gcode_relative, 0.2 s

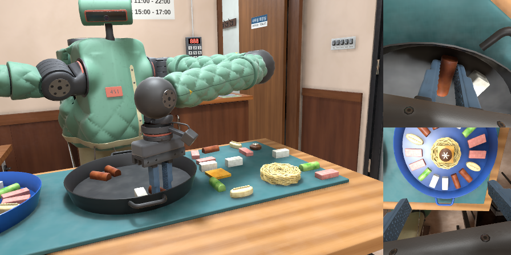R 535 -569 291, 0 0 -100, 0 -100 0, 110. L 773 -197 33, 0 0 -100, 12 -99 0, 21. Base. Camera 1332 -498 313, -80 56 -22, 58 81 -5

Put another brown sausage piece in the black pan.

T1 G91 G1 X-0.4 Y0.0 Z0.2
T2 G91 G1 X-0.3 Y-0.2 Z-1.2 A0.0 B0.0 C0.0 S36.2
